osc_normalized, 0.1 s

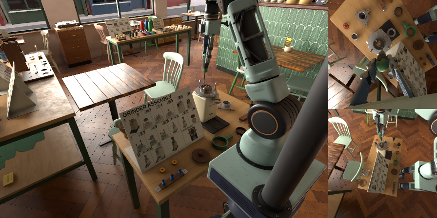R 515 -235 405, 0 2 -100, -91 41 1, 32. Base. Camera -136 486 734, 68 -46 -57, -58 -82 -3

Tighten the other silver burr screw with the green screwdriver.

[-0.001, -0.006, 0.000, -0.003, -0.001, -0.321, 0.99, 0.000, 0.000, 0.000]
